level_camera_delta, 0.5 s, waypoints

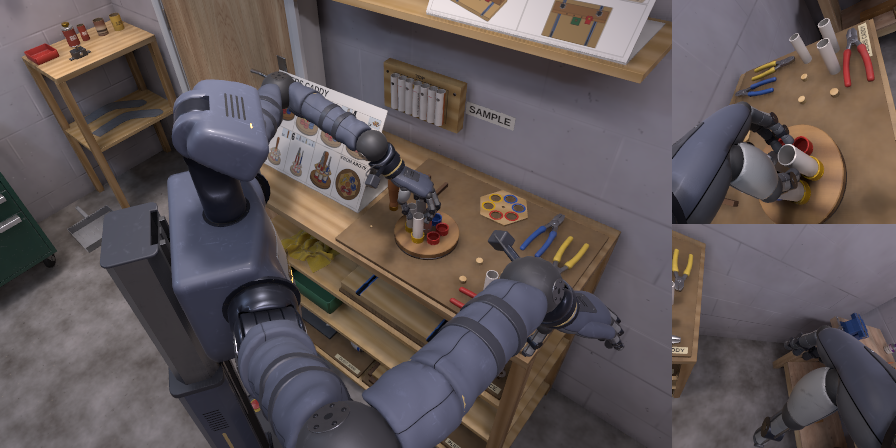R 290 698 421, 0 100 0, 96 0 27, 96, tips 15 -12 123, 21 106 124, 4 106 125, -13 107 122, -28 104 102. L 127 887 904, 4 100 -6, -97 5 24, 27, tips 14 -26 124, 24 -70 126, 6 -67 125, -10 -41 58, -22 -41 53. Base. Camera 1004, -6 70 71, 100 9 0

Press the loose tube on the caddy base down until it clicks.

R500500500 L500481496507500505495t501497501i500507500m501504501r500501507l501502507 B500500500
